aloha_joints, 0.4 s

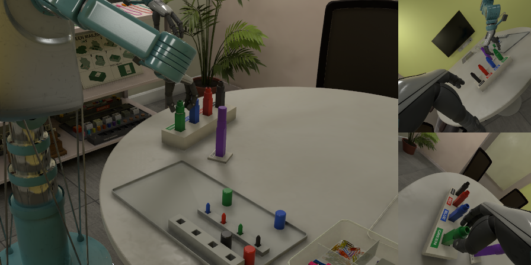R joints 54 61 -85 130 17 -73 84, 397 -238 125, -1 -1 -100, 100 -7 -1, 35, tips 15 22 124, 21 72 125, 4 72 126. L joints 68 24 -52 56 101 -69 -64, 592 103 234, 4 -26 -97, -16 95 -26, 96, tips 15 12 123, 21 -106 124, 4 -106 125. Torso joints 351. Base. Camera -444 -1375 747, 56 69 -45, 78 -62 2
[1.184, 0.411, -0.911, 0.986, 1.754, -1.203, -1.120, 1.00, 0.015, 0.012, 0.123, 0.021, -0.106, 0.124, 0.004, -0.106, 0.125, 0.948, 1.065, -1.487, 2.261, 0.299, -1.277, 1.475, 0.36, 0.015, 0.022, 0.124, 0.021, 0.072, 0.125, 0.004, 0.072, 0.126, 0.351, 0.000, 0.000, 0.000]

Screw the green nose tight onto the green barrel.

[1.183, 0.409, -0.911, 0.979, 1.754, -1.203, -1.125, 1.00, 0.015, 0.012, 0.123, 0.021, -0.106, 0.124, 0.004, -0.106, 0.125, 1.183, 1.217, -1.696, 2.120, 0.747, -0.602, 0.566, 0.37, 0.015, 0.022, 0.124, 0.021, 0.072, 0.125, 0.004, 0.072, 0.125, 0.352, 0.000, 0.000, 0.000]
